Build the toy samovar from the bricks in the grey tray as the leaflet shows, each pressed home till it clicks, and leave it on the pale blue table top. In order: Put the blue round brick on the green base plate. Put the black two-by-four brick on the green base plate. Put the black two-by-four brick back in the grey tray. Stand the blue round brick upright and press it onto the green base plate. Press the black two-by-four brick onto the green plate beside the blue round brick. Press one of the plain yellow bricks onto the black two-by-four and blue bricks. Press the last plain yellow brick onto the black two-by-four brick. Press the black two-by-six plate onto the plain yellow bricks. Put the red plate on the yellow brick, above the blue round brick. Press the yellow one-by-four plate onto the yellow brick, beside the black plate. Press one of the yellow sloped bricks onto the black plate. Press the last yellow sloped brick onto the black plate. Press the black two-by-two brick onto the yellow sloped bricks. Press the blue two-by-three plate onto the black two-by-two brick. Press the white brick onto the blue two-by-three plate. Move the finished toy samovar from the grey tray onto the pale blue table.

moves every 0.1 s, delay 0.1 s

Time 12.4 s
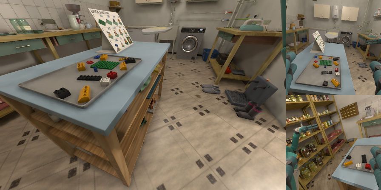C538 R540474326403506475478529593126t500425646i512574647m488574647e595525291 L419462245531507595595496469126t500575645i512426647m488426647e410512139 E454538

B490484525
B493489518
B496494511
B499497504
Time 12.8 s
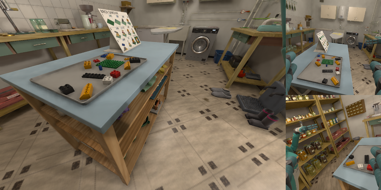C538 R540474326403506475478529593126t500425646i512574647m488574647e595525291 L419462245531507595595496469126t500575645i512426647m488426647e410512139 E454538

B500497503
B500493506
B500488512
B501484516
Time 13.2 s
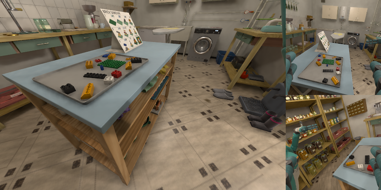C538 R540474326403506475478528593126t500425646i512574647m488574647e596525291 L419462245531507595595496469126t500575645i512426647m488426647e411512139 E454538

B501480520
B501477523
B502473526
B502470529
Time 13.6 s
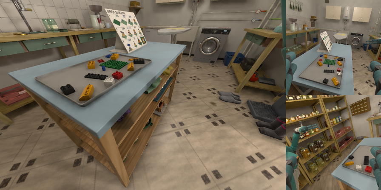C538 R540474326403506475478528593126t500425646i512574647m488574647e595525291 L419462245531507595595496469126t500575645i512426647m488426647e410512139 E454538

B502468532
B503466534
B503464536
B503463537
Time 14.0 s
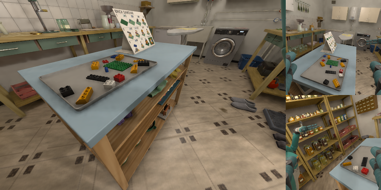C538 R540474326403506475478528593126t500425646i512574647m488574647e595525291 L419462245531507595595496469126t500575645i512426647m488426647e410512139 E454538

B503462538
B503462538
B503463538
B503463537
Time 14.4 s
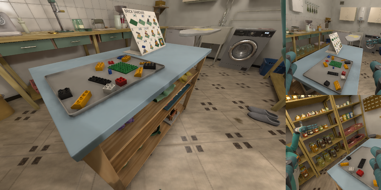C538 R540474326403506475478528593126t500425646i512574647m488574647e595525291 L419462245531507595595496469126t500575645i512426647m488426647e410512139 E454538

B503464536
B503465534
B502468532
B502471530
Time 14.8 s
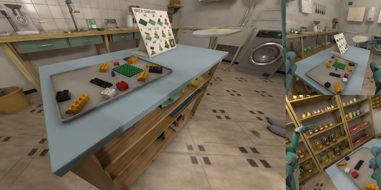C538 R540474326403506475478529593126t500425646i512574647m488574647e595525291 L419462245531507595595496469126t500575645i512426647m488426647e410512139 E454538

B502474527
B502476523
B501480519
B501484516
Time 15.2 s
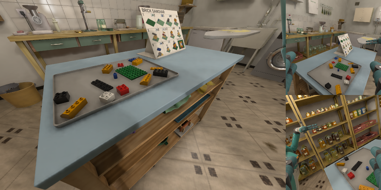C538 R540474326403506475478529593126t500425646i512574647m488574647e595525291 L419462245531507595595496469126t500575645i512426647m488426647e410512139 E454538

B500488512
B500492508
hold
hold
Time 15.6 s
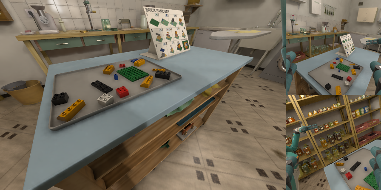C538 R540474326403506475478529593126t500425646i512574647m488574647e595525291 L419462246531507595595496469126t500575645i512426647m488426647e410512139 E454538

hold
hold
hold
R494501500500499498500t500502500i500498500m500498500
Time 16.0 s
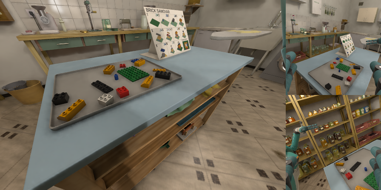C538 R540474326403506475478528593126t500425646i512574647m488574647e595525291 L419462245531507595595496469126t500575645i512426647m488426647e410512139 E454538

R486502500501497496500t500511500i500489500m500489500
R476503500501495494500t500512500i500488500m500488500
R468505500502494492500t500511499i500489499m500489499
R461507499503493490500t500508499i500490499m500490499
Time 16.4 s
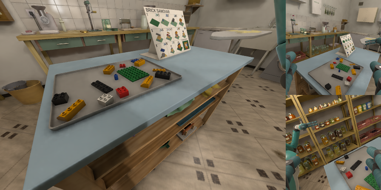C538 R535475326405511471475529592113t500434646i512565647m488565647e594524294 L419462245531507595595496469126t500575645i512426647m488426647e410512139 E454538

R456507497504493488500t500506500i500489500m500489500
R455508495505493486500t500506500i500488500m500488500
R456509493507493486500t500506500i500487500m500487500
R456511491509493485500t500507500i500488500m500488500
